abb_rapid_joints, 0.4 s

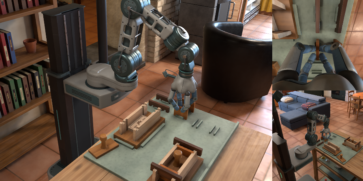R joints 1 -8 1 129 0 51 -38, 508 32 72, 0 0 -100, 70 71 0, 21, tips 0 -20 157, 20 0 156, 0 19 157, -20 0 157. Torso joints 555. Base. Camera 950 -983 803, -48 71 -51, 82 57 2
MoveAbsJ [0.9,-8.0,1.0,128.6,0.1,50.6,-38.2], vmax, fine, tool0;
g_MoveTo 20.5;
Set_thumb [0.0,-20.1,156.7];
Set_index [20.3,0.0,156.3];
Set_middle [0.0,19.4,157.1];
Set_ring [-19.7,0.0,156.7];
Set_torso [554.6];
Set_base [0.0,0.0,0.0];

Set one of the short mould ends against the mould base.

MoveAbsJ [1.0,-8.0,-0.4,127.9,0.1,52.6,-38.3], vmax, fine, tool0;
g_MoveTo 0.0;
Set_thumb [0.0,0.0,144.4];
Set_index [-10.3,0.0,136.7];
Set_middle [0.0,-12.5,134.7];
Set_ring [12.0,0.0,134.7];
